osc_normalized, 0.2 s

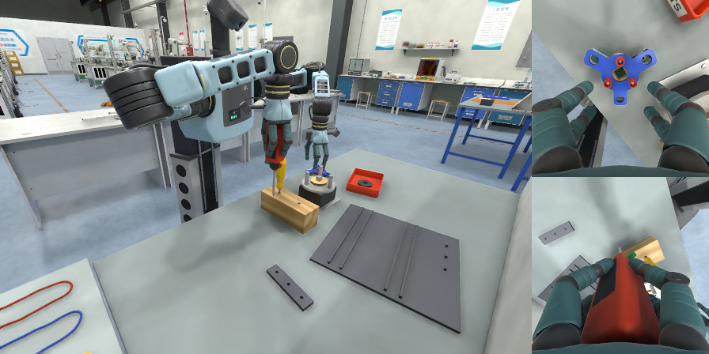R 369 -223 256, 0 1 -100, -65 76 1, 16, tips 20 -15 129, 19 17 130, -19 19 131, -19 -17 130. L 392 145 96, 0 0 -100, 64 -77 0, 66, tips 19 41 131, 19 -41 131, -19 -41 131, -19 41 131. Base. Camera 610 -782 476, -39 81 -44, 90 44 2

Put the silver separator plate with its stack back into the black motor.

[0.000, 0.000, 0.000, 0.000, 0.000, 0.000, 0.97, 0.000, 0.000, 0.000, 0.000, 0.000, 0.000, 0.000, 0.000, 0.000, 0.000, 0.000, 0.000, 0.001, -0.002, -0.035, -0.024, 0.015, 0.000, -0.18, 0.000, 0.000, 0.000, 0.000, 0.000, 0.000, 0.000, 0.011, 0.001, 0.000, 0.000, 0.000, 0.000, 0.000, 0.000]
